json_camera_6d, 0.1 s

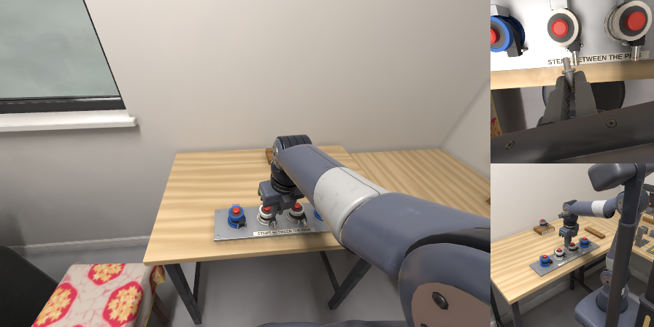R 89 134 570, -3 70 71, 96 -19 22, 10. Base. Camera 584, 0 -79 -62
{"arm": {"position": [0.089, 0.134, 0.570], "rotation": [-0.290, -0.690, 0.663, 0.957, -0.187, 0.224], "gripper": 0.010}, "base": [0.000, 0.000, 0.000]}

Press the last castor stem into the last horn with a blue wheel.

{"arm": {"position": [0.037, 0.144, 0.557], "rotation": [-0.189, -0.813, 0.550, 0.980, -0.124, 0.152], "gripper": 0.000}, "base": [0.000, 0.000, 0.000]}
